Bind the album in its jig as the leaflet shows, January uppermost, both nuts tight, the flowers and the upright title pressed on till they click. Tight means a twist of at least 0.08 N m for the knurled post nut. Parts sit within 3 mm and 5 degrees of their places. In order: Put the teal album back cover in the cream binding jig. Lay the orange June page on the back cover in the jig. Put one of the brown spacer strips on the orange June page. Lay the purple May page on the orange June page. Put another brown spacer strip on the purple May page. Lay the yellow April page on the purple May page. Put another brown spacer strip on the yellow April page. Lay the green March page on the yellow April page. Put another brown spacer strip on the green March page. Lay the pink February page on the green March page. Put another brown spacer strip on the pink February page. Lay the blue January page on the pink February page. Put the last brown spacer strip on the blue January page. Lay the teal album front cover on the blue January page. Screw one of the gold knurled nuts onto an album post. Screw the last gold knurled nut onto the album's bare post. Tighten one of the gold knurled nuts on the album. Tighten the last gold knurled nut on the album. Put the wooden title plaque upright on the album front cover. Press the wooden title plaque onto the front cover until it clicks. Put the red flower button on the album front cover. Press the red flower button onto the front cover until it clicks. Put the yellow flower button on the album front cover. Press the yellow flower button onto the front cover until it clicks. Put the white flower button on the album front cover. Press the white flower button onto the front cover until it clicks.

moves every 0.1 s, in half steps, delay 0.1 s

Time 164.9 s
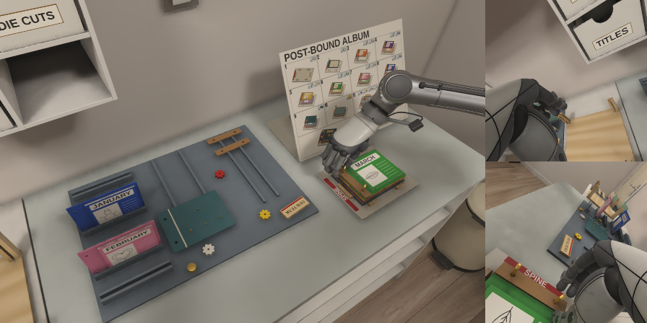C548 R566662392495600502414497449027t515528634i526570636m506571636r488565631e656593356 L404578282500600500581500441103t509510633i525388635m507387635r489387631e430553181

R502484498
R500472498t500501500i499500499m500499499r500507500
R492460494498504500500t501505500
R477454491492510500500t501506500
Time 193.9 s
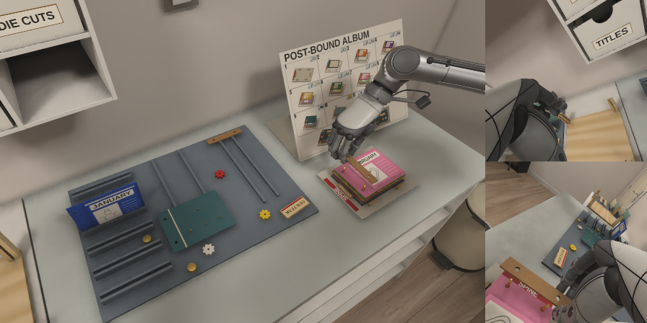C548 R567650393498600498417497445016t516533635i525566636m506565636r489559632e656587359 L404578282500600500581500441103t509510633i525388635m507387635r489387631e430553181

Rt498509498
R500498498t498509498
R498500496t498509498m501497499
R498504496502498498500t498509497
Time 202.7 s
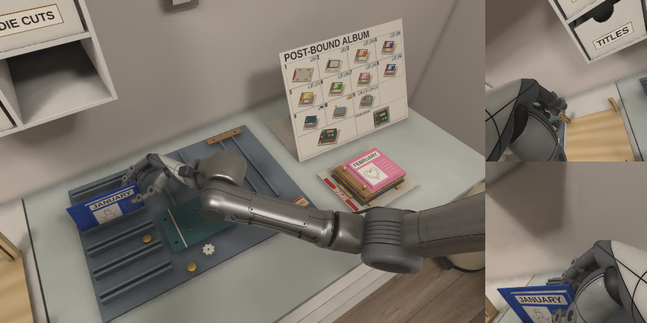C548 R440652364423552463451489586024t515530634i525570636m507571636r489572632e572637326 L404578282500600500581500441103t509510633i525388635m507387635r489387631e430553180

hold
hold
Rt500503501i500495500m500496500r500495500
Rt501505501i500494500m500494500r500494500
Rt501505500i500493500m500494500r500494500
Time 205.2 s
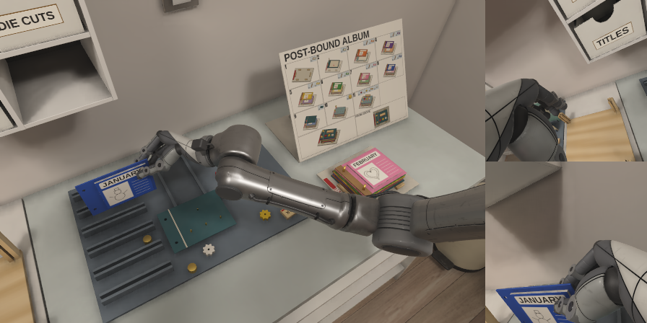C548 R449636369423553464451489587000t517542634i525558636m507558635r489557632e579636333 L404578282500600500581500441103t509510633i525388635m507387635r489387631e430553180

R547452525t505541477r500493497
R537460522t505541477
R527470515t505541477
R516480507t505541477
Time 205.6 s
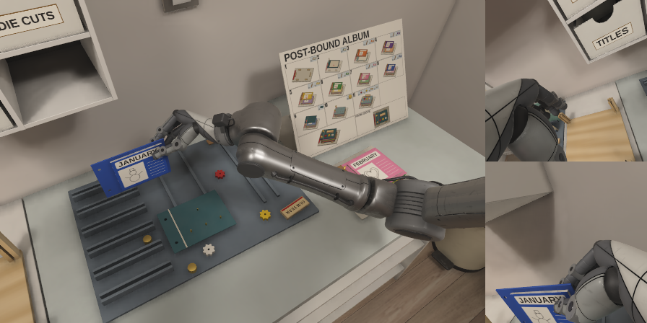C548 R458627374423553463451489587000t517542634i525558636m507558635r489557631e587634340 L404578282500600500581500441103t509510633i525388635m507387635r489387631e430553180

Rt505541477
Rt505541477
R502498500t504541477
Rt504541477
R510500501498500500500t504541477
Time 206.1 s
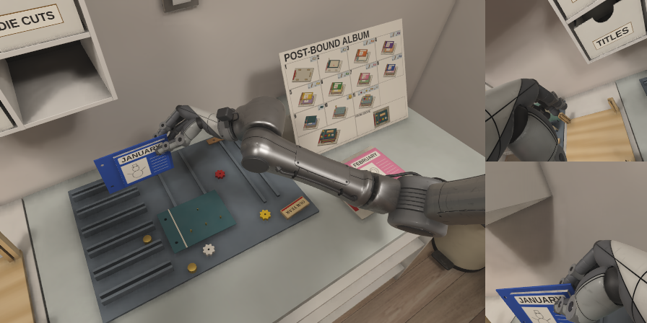C548 R459626375423553463451489587000t517542634i525558636m507558635r489557631e588633342 L404578282500600500581500441103t509510633i525388635m507387635r489387631e430553180

R524502505494498496500t504541478m499488494
R547504511490496493500t504541478
R569508520483494487500t504541478
R592512527477490483500t504541477
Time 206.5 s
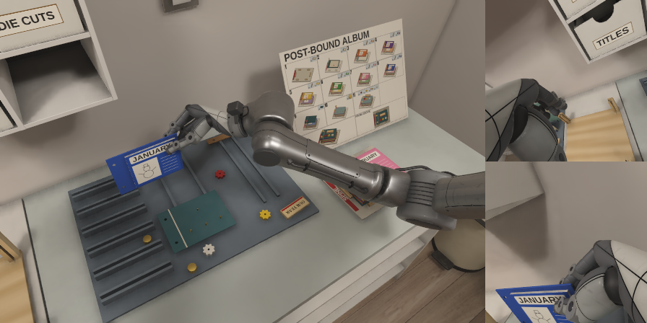C548 R466627376426553459449496586000t517542634i525558636m508558635r489557631e593632344 L404578282500600500581500441103t509510633i525388635m507387635r489387631e430553180

R610516532473488479500t504541477
R620518535471488478500t504541478
R622518535469488478500t504541478r500492496
R622518533469488478500t504541477i495476488
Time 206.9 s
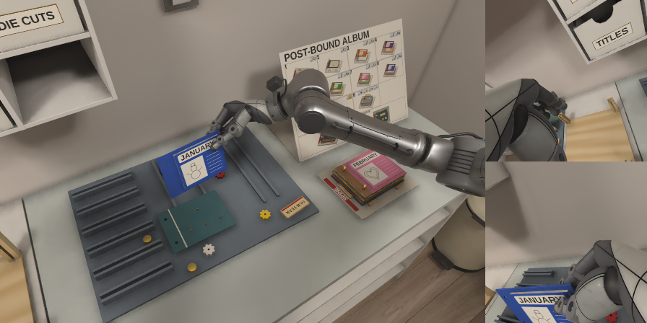C548 R490631383438553443444522580000t517542634i525558636m508558635r489557631e614621356 L404578282500600500581500441103t509510633i525388635m507387635r489387631e430553180

R622518533471488476500t504541477
R622518533471488476500t504541477r500493497
R622516531469490476500t504541477
R624516529467494476500t504541477
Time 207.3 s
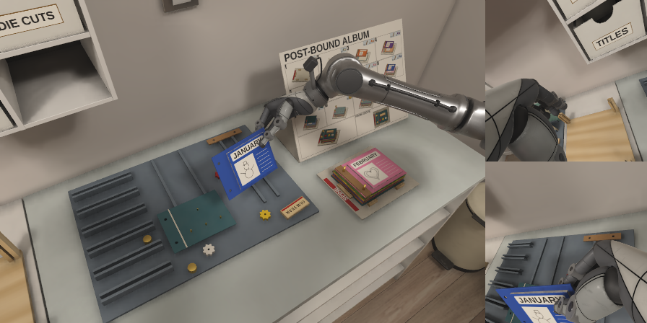C548 R517635389452548427445548568000t517542634i525558636m508558635r488557631e632606363 L404578282500600500581500441103t509510633i525388635m507387635r489387631e430553180

R626514525467498474500t504541477
R625512521466502472500t504541477
R627510519466506470500t504541477
R627510517466508468500t504541477
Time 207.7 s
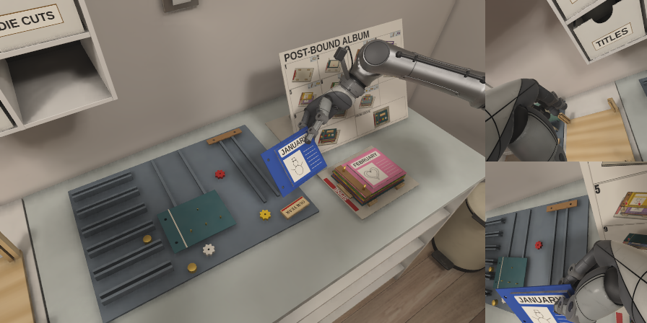C548 R544638394459536416457573553000t517542634i525558636m508558635r488557631e643595365 L404578282500600500581500441103t509510633i525388635m507387635r489387631e430553180

R627510513466508468500t504541477r501492496
R629508513466510468500t504541477
R631508513466510468500t504541477
R623508511468510470500t504541477
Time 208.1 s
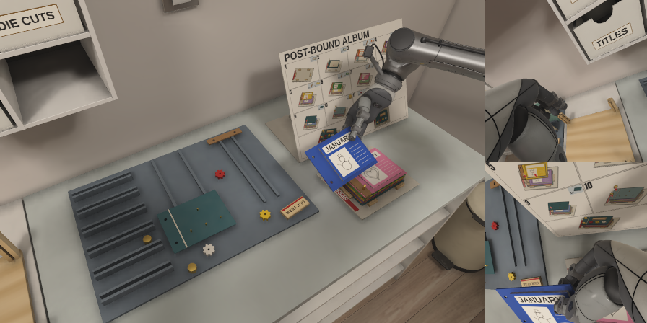C548 R572640397459524412480592534000t517542634i525558636m508558635r489557631e652584364 L404578282500600500581500441103t509510633i525388635m507387635r489387631e430553181

R611508510470508474500t504541477
R591506507477506477500t504541477
R566504504483504483500t504541477
R542502502489502489500t504541477
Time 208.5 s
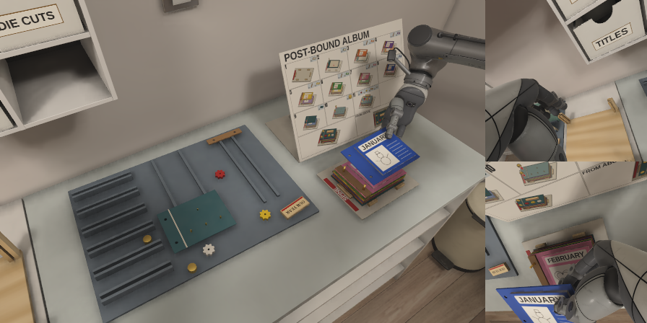C548 R594641400456514411499599516000t517542634i525558636m508558635r489557631e654579365 L404578282500600500581500441103t509510633i525388635m507387635r489387631e430553180

R522500501494500494500t504541477
R510500499t504541477
Rt504541477
R502498496t504541477
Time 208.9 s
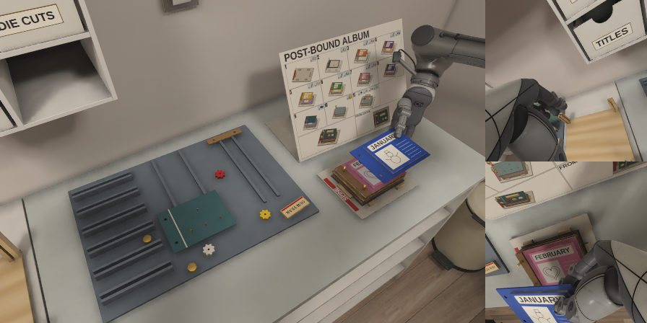C548 R598642400456511411503599511000t517542634i525558636m508558635r489557631e653578365 L404578282500600500581500441103t509510633i525388635m507387635r489387631e430553180

Rt504541477
Rt504541477
Rt504541478i495477489
Rt504541478
R498498496t504541477
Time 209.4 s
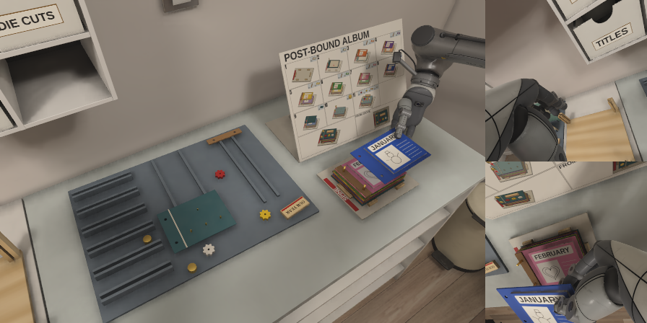C548 R598642400456512411503599512000t517542634i524558636m508558635r489557631e653578365 L404578282500600500581500441103t509510633i525388635m507387635r489387631e430553181

Rt504540478i495475488r500493497
Rt504540478
Rt504540477i495476488
Rt504541477i494477489r500492496
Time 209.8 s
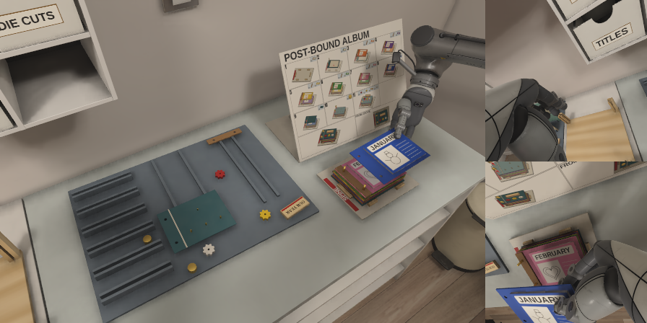C548 R598642400456512411503599512000t517542634i526558636m508558635r489557631e653578365 L404578282500600500581500441103t509510633i525388635m507387635r489387631e430553181

Rt504541477i494478489
R498502500t504541477
R494510504498500498500t504541477
R492522508t504541477
R489530513t504541477
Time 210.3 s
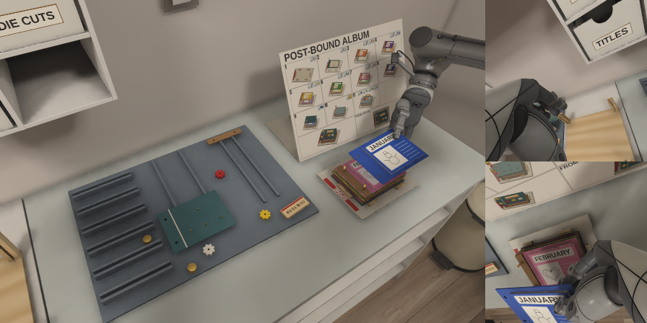C548 R597643401456511411503599511000t517542634i526558636m508558635r489557631e652580366 L404578282500600500581500441103t509510633i525388635m507387635r489387631e430553181

R489534515498500500500t504541477
R489534515t504541477
R490528509500500498500t504541477
R494520504t504541477
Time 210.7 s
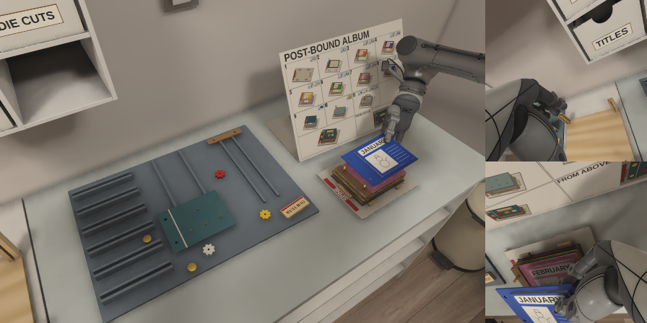C548 R595651405456510411503600509000t517542634i526558636m508558635r489557631e643587369 L404578282500600500581500441103t509510633i525388635m507387635r489387631e430553181

R498512500t504541477
R500504498t505541477
R500500498t505541477
Rt505541477
